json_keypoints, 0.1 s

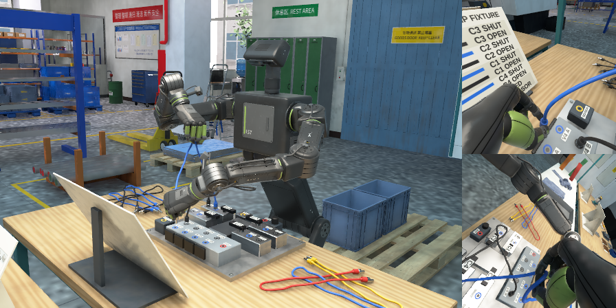R 479 65 321, -1 0 -100, 0 100 0, 0, tips 16 40 106, 20 49 108, 6 45 63, -10 43 56, -22 42 51. L 599 117 130, -33 -47 -82, -82 57 0, 2, tips 16 -34 124, 16 -58 125, 7 -45 63, -10 -43 56, -22 -42 51. Base. Camera 1358 1113 612, -69 -69 -23, -71 70 3
{"right": {"points": [479.7, 64.7, 440.7, 479.0, 54.9, 320.7, 479.0, 74.9, 320.7], "thumb": [16.2, 39.9, 105.6], "index": [19.5, 48.9, 107.9], "middle": [6.5, 44.9, 62.7], "ring": [-10.1, 42.9, 56.0], "little": [-21.6, 41.8, 51.2]}, "left": {"points": [638.7, 173.0, 228.2, 590.0, 123.0, 130.0, 608.2, 110.2, 129.9], "thumb": [15.7, -34.1, 124.1], "index": [15.9, -57.5, 125.4], "middle": [6.7, -45.1, 62.8], "ring": [-10.0, -43.2, 55.7], "little": [-22.0, -41.9, 51.2]}, "base": [0.0, 0.0, 0.000]}

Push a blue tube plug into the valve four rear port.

{"right": {"points": [480.9, 65.6, 440.1, 480.2, 55.8, 320.1, 480.2, 75.8, 320.1], "thumb": [18.2, 45.1, 102.9], "index": [21.5, 42.1, 102.7], "middle": [6.5, 44.1, 63.4], "ring": [-10.6, 42.5, 56.1], "little": [-21.1, 41.8, 51.1]}, "left": {"points": [628.8, 158.6, 222.5, 580.5, 107.1, 124.9, 596.9, 95.6, 124.9], "thumb": [17.5, -56.3, 115.9], "index": [19.8, -36.0, 115.7], "middle": [6.6, -45.2, 62.7], "ring": [-10.1, -43.5, 55.5], "little": [-21.6, -42.0, 51.3]}, "base": [0.0, -0.1, 0.000]}
